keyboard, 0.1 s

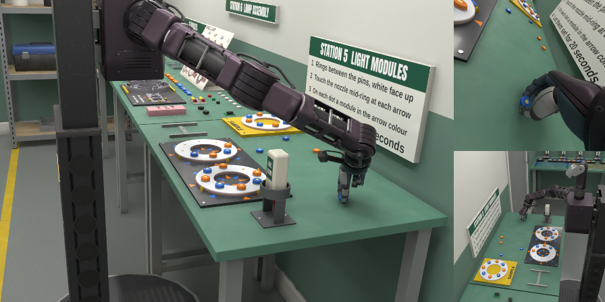R 307 506 1109, 0 100 0, 19 0 98, 17, tips 13 23 104, 20 53 105, 5 53 105, -8 33 50, -17 33 45. Base. Camera 1303, 1 34 94, 100 -4 0

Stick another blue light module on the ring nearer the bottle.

> a10 r10 w6 q1 x15
